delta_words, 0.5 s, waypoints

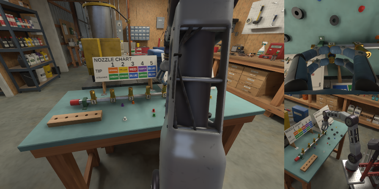R 149 257 634, -1 100 3, -98 0 -19, 0, tips 18 -11 128, 18 4 127, -18 15 131, -18 -14 131. Base. Head -47 27. Camera 366, 0 46 89, 100 0 0

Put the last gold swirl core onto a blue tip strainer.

R right 1 down 15 away 2 tipaway 0t500500500i500499500m500491496r500508496 B500500500
